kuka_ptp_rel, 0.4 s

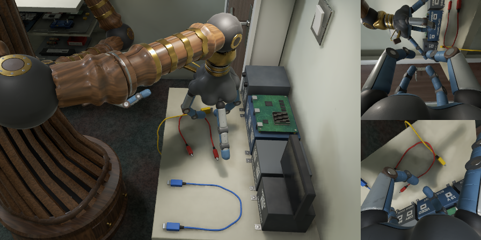R joints 26 81 -94 87 88 -81 30, 709 -23 71, -7 12 -99, 85 52 0, 23, tips 0 -21 163, 145 0 159, 0 21 163, -145 0 159. L joints 36 28 -120 124 -70 -110 117, 511 -7 137, 96 26 -3, 16 -69 -71, 47, tips 0 33 178, 33 0 179, 0 -33 179, -33 0 179. Torso joints 337. Camera 834 -668 679, -23 69 -69, 95 31 0

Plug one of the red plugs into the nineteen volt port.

R: PTP_REL {A1 2.65, A2 1.83, A3 -1.76, A4 -2.05, A5 -3.66, A6 -1.64, A7 2.81}
R: GRIP(23.1)
L: PTP_REL {A1 0.06, A2 0.02, A3 -0.13, A4 -0.11, A5 0.02, A6 -0.01, A7 0.18}
L: GRIP(47.6)
SET_torso({t1 1.1})
